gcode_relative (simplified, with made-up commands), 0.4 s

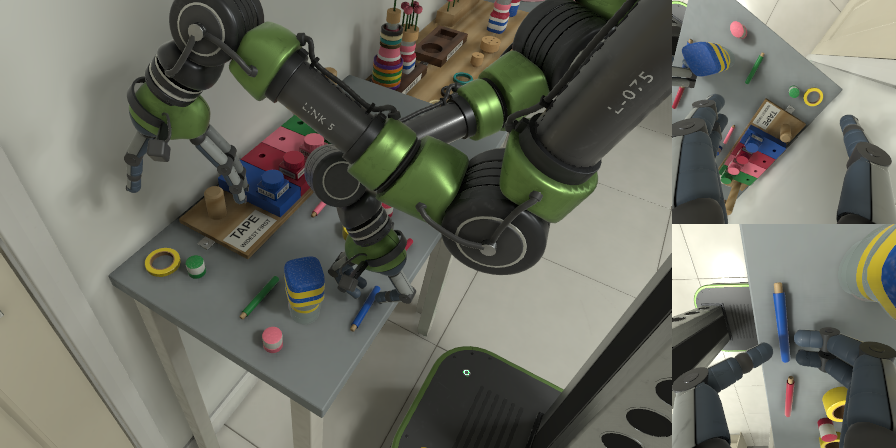R 325 210 25, 1 0 -100, 100 7 1, 21, tips 0 -19 130, 12 18 130, -12 19 131. L 555 325 232, 0 0 -100, 86 51 0, 126, tips 0 72 146, 12 -71 148, -12 -70 148. Base. Camera 135 650 689, 35 -59 -72, -84 -53 3

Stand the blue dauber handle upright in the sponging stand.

T1 G91 G1 X-0.4 Y-0.6 Z-14.3 A0.1 B0.2 C0.0 S20.7
T2 G91 G1 X0.0 Y0.0 Z0.0 A0.0 B0.0 C0.0 S113.9
T2 M100 (thumb) 0.0 -10.9 0.2
T2 M100 (index) 0.0 10.9 0.7
T2 M100 (middle) 0.0 10.0 0.2
